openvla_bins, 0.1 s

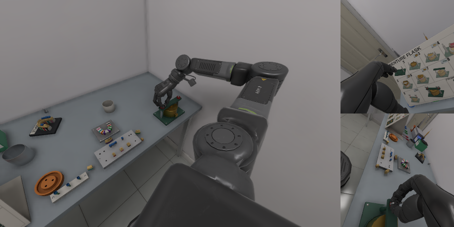R -38 -44 660, -9 70 71, -91 24 -35, 4, tips 16 36 123, 23 50 124, 6 60 125, -10 41 57, -22 41 51. L -511 300 0, -38 51 77, 78 63 -3, 96, tips 15 12 123, 21 -106 124, 4 -106 125, -13 -107 122, -28 -104 102. Base. Head -60 43. Camera 1317, 9 -69 -72

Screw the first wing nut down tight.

128 128 128 129 123 123 0 128 125 130 128 128 128 128 130 129 128 128 128 128 128 128 128 128 128 128 128 128 255 128 128 128 128 128 128 128 128 128 128 128 128 128 128 128 128 128 128 128 128
